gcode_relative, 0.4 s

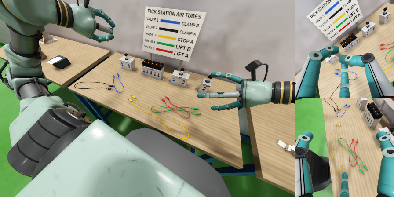R 436 -29 317, 9 81 -58, 83 -38 -40, 142, tips 0 -82 147, 71 41 147, -71 41 147. L 402 414 460, 88 -11 -47, -12 -99 1, 18, tips 0 -6 132, 20 -12 148, -20 -12 148. Base. Head 33 52. Camera 88 42 608, 52 33 -79, 54 -84 0

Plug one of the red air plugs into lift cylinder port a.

T2 G91 G1 X0.0 Y0.0 Z0.0 A0.0 B0.0 C0.0 S27.7
T2 M100 (thumb) 0.0 -15.1 -19.7
